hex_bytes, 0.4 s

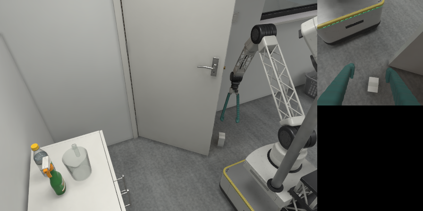R 630 1414 1521, -8 92 -38, -98 1 22, 111. Camera 1789, -2 63 78, 100 3 0

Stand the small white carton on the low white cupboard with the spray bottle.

3DA8F7AE17DE91C81969F
